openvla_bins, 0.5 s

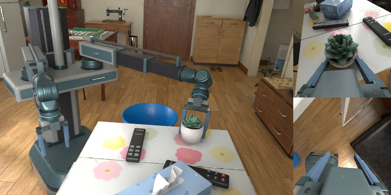R -351 197 892, -3 91 41, -76 24 -60, 80. L 175 137 890, -28 90 -34, -94 -17 31, 76. Camera 1239, 3 -91 -40

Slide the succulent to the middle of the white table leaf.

128 128 128 128 128 128 255 67 132 114 128 147 138 224
